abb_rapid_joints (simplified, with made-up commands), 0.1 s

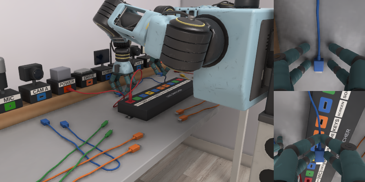R joints 100 39 -93 114 99 -90 -124, 403 -100 111, 0 0 -100, -94 -34 0, 0, tips 19 -3 130, 19 6 132, -19 15 131, -19 -14 131. L joints 103 -2 -125 59 121 -69 64, 540 -7 15, 0 0 -100, -97 -22 0, 32, tips 19 24 131, 19 -24 131, -19 -24 131, -19 24 131. Torso joints 580. Base. Camera -245 693 369, 67 -67 -32, -71 -71 0
T_ROB_R: MoveAbsJ [100.4,38.7,-92.9,114.5,98.8,-90.2,-124.5], v10, fine, tool0;
T_ROB_R: g_MoveTo 0.0;
T_ROB_R: Set_thumb [18.7,-3.0,130.2];
T_ROB_R: Set_index [18.6,5.7,131.6];
T_ROB_R: Set_middle [-18.6,14.6,131.0];
T_ROB_R: Set_ring [-18.6,-14.3,130.6];
T_ROB_L: MoveAbsJ [103.2,-2.1,-124.8,59.4,121.1,-68.5,64.3], v10, fine, tool0;
T_ROB_L: g_MoveTo 32.0;
T_ROB_L: Set_thumb [18.5,23.9,130.9];
T_ROB_L: Set_index [18.6,-24.3,130.9];
T_ROB_L: Set_middle [-18.6,-23.9,130.8];
T_ROB_L: Set_ring [-18.6,23.7,131.0];
Set_torso [579.6];
Set_base [0.0,0.0,0.0];

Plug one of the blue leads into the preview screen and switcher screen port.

T_ROB_R: MoveAbsJ [100.4,38.8,-92.9,114.4,98.8,-90.2,-124.7], v10, fine, tool0;
T_ROB_R: Set_thumb [18.7,29.4,104.8];
T_ROB_R: Set_index [18.6,-40.3,85.7];
T_ROB_R: Set_middle [-18.6,-32.1,91.6];
T_ROB_R: Set_ring [-18.6,32.1,91.9];
T_ROB_L: MoveAbsJ [102.8,-2.3,-124.9,59.1,121.1,-68.4,64.2], v20, fine, tool0;
T_ROB_L: g_MoveTo 25.2;
T_ROB_L: Set_thumb [18.5,18.9,130.9];
T_ROB_L: Set_index [18.6,-19.3,130.9];
T_ROB_L: Set_middle [-18.6,-19.9,130.8];
T_ROB_L: Set_ring [-18.6,18.7,131.0];
Set_base [0.0,0.2,0.0];
